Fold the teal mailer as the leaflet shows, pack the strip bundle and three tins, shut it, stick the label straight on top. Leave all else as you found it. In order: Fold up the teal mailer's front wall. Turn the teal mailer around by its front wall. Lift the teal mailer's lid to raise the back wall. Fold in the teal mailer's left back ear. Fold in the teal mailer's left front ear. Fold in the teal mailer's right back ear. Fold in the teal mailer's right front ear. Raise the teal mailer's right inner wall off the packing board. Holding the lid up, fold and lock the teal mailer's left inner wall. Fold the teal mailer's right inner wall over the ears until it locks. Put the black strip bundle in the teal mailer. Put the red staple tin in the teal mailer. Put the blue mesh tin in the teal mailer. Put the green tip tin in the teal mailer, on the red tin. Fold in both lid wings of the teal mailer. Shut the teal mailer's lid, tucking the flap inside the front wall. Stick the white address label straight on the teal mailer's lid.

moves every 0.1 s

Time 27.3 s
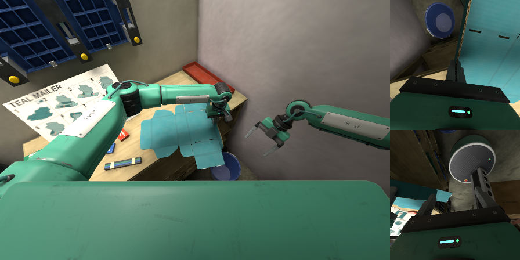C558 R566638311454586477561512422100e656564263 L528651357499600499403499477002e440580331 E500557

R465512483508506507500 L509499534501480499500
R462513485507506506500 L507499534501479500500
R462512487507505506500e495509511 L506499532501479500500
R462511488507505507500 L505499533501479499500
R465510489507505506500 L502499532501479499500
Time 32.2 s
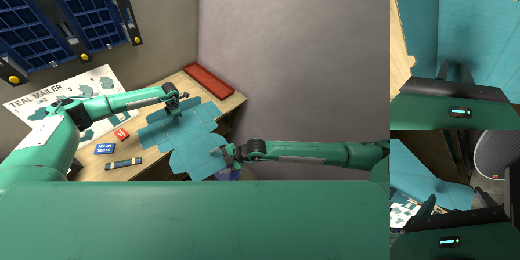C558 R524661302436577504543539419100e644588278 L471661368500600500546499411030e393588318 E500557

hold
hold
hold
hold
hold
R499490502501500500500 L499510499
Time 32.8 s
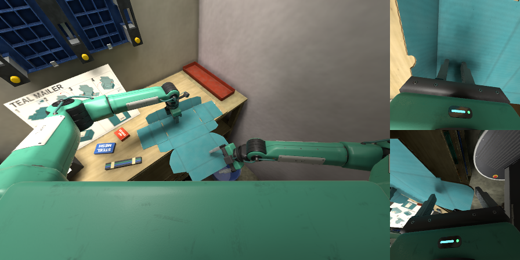C557 R524661302436577504543539419100e644589279 L471661368500600500546500411030e393588319 E500557

R499480505502500501500e503490502 L499514499
R498470507504500502500e505486501
R496463509505500503500e506485500
R494457513506500503500
R492455514506500503500
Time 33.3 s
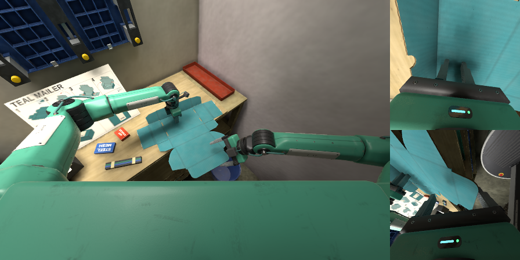C557 R522642307434574510541547422100e646581280 L470661369500600500547500411030e393588320 E500557

R490455516
R489459520500500501475
R493472530495500499500
R498488540492500498460e487487525
R499505543494499499460
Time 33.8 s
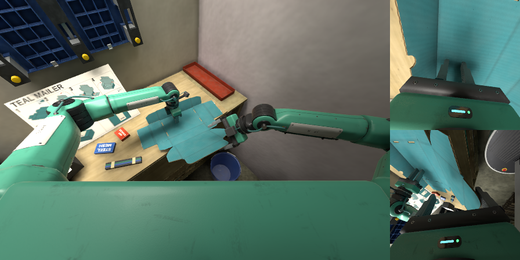C557 R520629322434575505542542419096e643575288 L471661369500600500547500412030e393588320 E500557

R498518538499499502460
R495525528508499506460
R494525519515500508465
R495519510515500507500
R496512505512500506471
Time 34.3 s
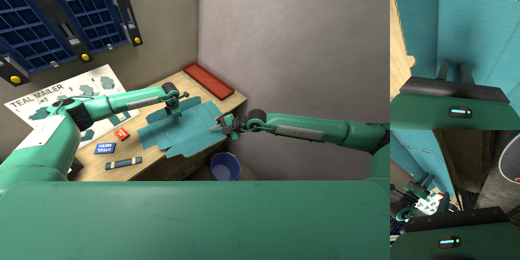C557 R518640332427566516538559429018e641581288 L470661369500600500547500412030e393588320 E500557

R498506503507500504500
hold
hold
R499500500499500499500
hold
hold
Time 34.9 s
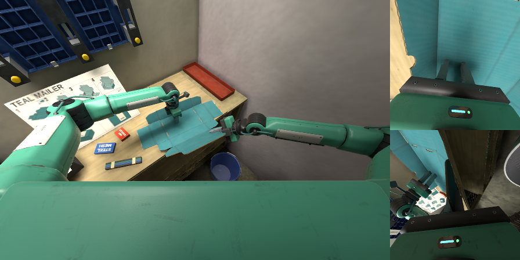C557 R518641333425563519536564432002e641583287 L471661369500600500547500412030e393588320 E500557

R498495503497500498500
R495488507495500497500
R491478514492500496500 L499513499497500496500
R486471521489500495500e483483531 L499511499493500491500
R483470527487500493500 L498509499488500483500
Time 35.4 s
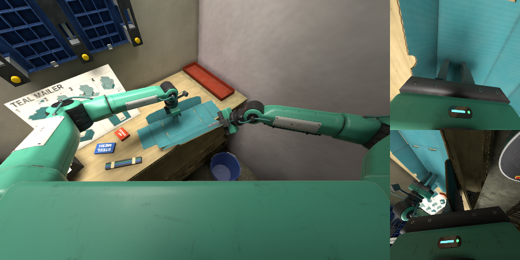C557 R515633338430570511540552424002e637578295 L470660369506600496547494412030e392588319 E500557

R481474529485500493500 L498506499485500478500
R480480531485501493500 L498506499487500481500
R479484532486501493500 L498507498490500486500
R479490533486501493500
R477496536487501494500 L500510497497500497500
